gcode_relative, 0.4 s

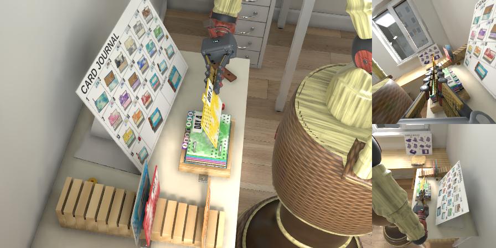R 385 79 930, -30 95 -5, 86 26 -43, 2. Camera 99 953 1876, 24 -59 -77, -90 -43 5

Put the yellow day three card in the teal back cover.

G91 G1 X3.4 Y2.6 Z2.8 A-18.2 B33.7 C-9.1 S0.0
